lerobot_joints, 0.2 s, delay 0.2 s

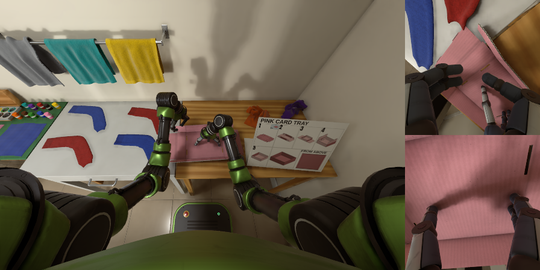R joints -15 12 97 39 -96 113, 517 -33 16, 0 0 -100, 2 -100 0, 126, tips 0 -75 146, 12 74 147, -12 74 146. L joints -7 22 100 18 -100 147, 576 143 105, -15 15 -98, 67 -71 -21, 31, tips 0 24 130, 12 -23 131, -12 -23 131. Torso joints 557. Base. Head 0 57. Camera 100 0 770, 54 0 -84, 0 -100 0
{"right_j1.pos": -15.0, "right_j2.pos": 12.4, "right_j3.pos": 97.1, "right_j4.pos": 38.7, "right_j5.pos": -96.3, "right_j6.pos": 112.6, "right_grip.pos": 100, "right_thumb_x.pos": 0.0, "right_thumb_y.pos": -75.3, "right_thumb_z.pos": 146.1, "right_index_x.pos": 11.5, "right_index_y.pos": 73.9, "right_index_z.pos": 146.5, "right_middle_x.pos": -11.5, "right_middle_y.pos": 73.6, "right_middle_z.pos": 146.3, "left_j1.pos": -7.3, "left_j2.pos": 22.2, "left_j3.pos": 100.3, "left_j4.pos": 17.6, "left_j5.pos": -100.0, "left_j6.pos": 147.2, "left_grip.pos": 24, "left_thumb_x.pos": 0.0, "left_thumb_y.pos": 24.5, "left_thumb_z.pos": 129.6, "left_index_x.pos": 11.5, "left_index_y.pos": -23.5, "left_index_z.pos": 131.0, "left_middle_x.pos": -11.5, "left_middle_y.pos": -23.5, "left_middle_z.pos": 130.6, "t1.pos": 557.4, "forward.pos": 0.0, "left.pos": 0.0, "turn_left.pos": 0.0, "pan.pos": 0.0, "tilt.pos": 57.4}

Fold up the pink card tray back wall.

{"right_j1.pos": -15.5, "right_j2.pos": 12.3, "right_j3.pos": 95.9, "right_j4.pos": 37.1, "right_j5.pos": -95.3, "right_j6.pos": 112.9, "right_grip.pos": 93, "right_thumb_x.pos": 0.0, "right_thumb_y.pos": -64.3, "right_thumb_z.pos": 149.1, "right_index_x.pos": 11.5, "right_index_y.pos": 69.5, "right_index_z.pos": 148.5, "right_middle_x.pos": -11.5, "right_middle_y.pos": 68.3, "right_middle_z.pos": 147.9, "left_j1.pos": -5.6, "left_j2.pos": 12.9, "left_j3.pos": 116.2, "left_j4.pos": 24.2, "left_j5.pos": -107.3, "left_j6.pos": 140.8, "left_grip.pos": 34, "left_thumb_x.pos": 0.0, "left_thumb_y.pos": 32.0, "left_thumb_z.pos": 129.6, "left_index_x.pos": 11.5, "left_index_y.pos": -30.7, "left_index_z.pos": 131.1, "left_middle_x.pos": -11.5, "left_middle_y.pos": -30.9, "left_middle_z.pos": 130.6, "t1.pos": 556.6, "forward.pos": -0.1, "left.pos": 0.0, "turn_left.pos": 0.0, "pan.pos": 0.0, "tilt.pos": 57.4}
